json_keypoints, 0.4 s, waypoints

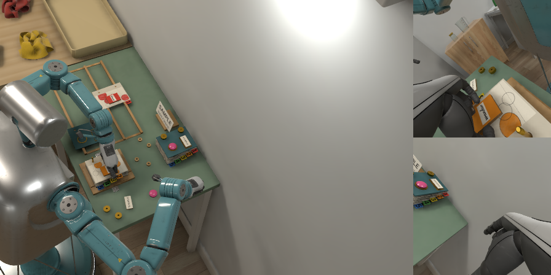R 468 -413 175, 0 0 -100, 100 -9 0, 72, tips 15 -12 123, 16 106 124, 6 44 74. L 359 -83 45, -3 1 -100, 26 96 0, 30, tips 16 -15 107, 16 -78 108, 6 -44 72. Base. Camera -159 -864 1665, 47 33 -82, 70 -70 12
{"right": {"points": [467.1, -413.3, 294.7, 421.8, -409.0, 174.5, 513.4, -416.9, 174.9], "thumb": [15.1, -12.3, 123.0], "index": [15.5, 105.5, 123.8], "middle": [6.1, 43.6, 74.3]}, "left": {"points": [362.5, -84.2, 164.9, 366.1, -58.9, 45.0, 352.9, -107.2, 44.9], "thumb": [16.1, -15.5, 107.0], "index": [16.0, -77.7, 107.6], "middle": [6.5, -43.5, 72.1]}, "base": [0.0, 0.0, 0.000]}

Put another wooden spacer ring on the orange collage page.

{"right": {"points": [467.1, -413.3, 295.0, 422.0, -409.0, 174.8, 513.1, -416.9, 175.1], "thumb": [15.0, -12.0, 123.1], "index": [15.7, 105.6, 124.2], "middle": [6.2, 43.6, 74.1]}, "left": {"points": [368.8, -82.5, 189.9, 369.7, -63.8, 70.0, 361.6, -99.3, 69.9], "thumb": [17.1, -26.5, 106.0], "index": [17.0, -66.7, 107.6], "middle": [6.5, -43.7, 74.2]}, "base": [0.0, -0.1, 0.000]}
